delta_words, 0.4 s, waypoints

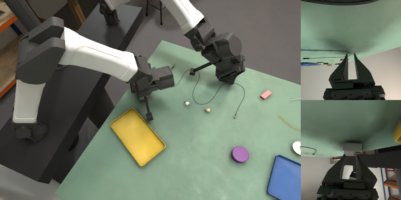R -95 642 436, -19 64 74, -98 -8 -18, 33. L 261 652 444, 73 67 -16, 21 0 98, 19. Camera 665, -8 87 49, 100 9 0

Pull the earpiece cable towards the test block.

R right 3 away 2 tipaway 1 tipright 1 close 10 L right 1 tipaway 0
